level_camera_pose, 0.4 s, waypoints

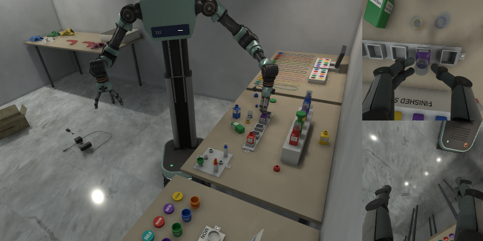R -493 675 1262, 0 100 0, 98 0 19, 126, tips 0 -75 146, 12 74 147, -12 74 147. L 425 788 1254, -4 100 -5, 51 6 86, 33, tips 0 26 146, 12 -24 147, -12 -24 146. Base. Camera 897, -5 55 83, 100 9 0
R377669565500600500598500519126t500500500i500500500m500500500 L606697563496600495551506586033t500500500i500500500m500500500 B500500500

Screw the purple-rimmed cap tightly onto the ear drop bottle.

R377669565500600500598500518126 L606697563502600494466506594033m500501501
